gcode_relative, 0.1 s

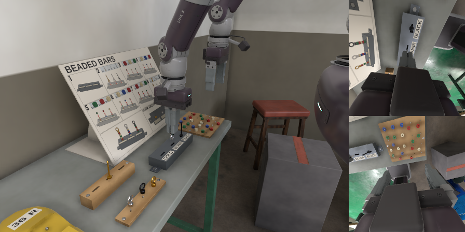R 439 -220 171, 1 0 -100, -1 -100 0, 94. L 490 -3 84, 1 0 -100, -100 0 -1, 3. Base. Camera 206 540 389, 42 -82 -40, -89 -46 1

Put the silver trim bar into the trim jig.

T2 G91 G1 X0.0 Y-0.7 Z-0.9 A0.0 B0.0 C0.0 S0.0
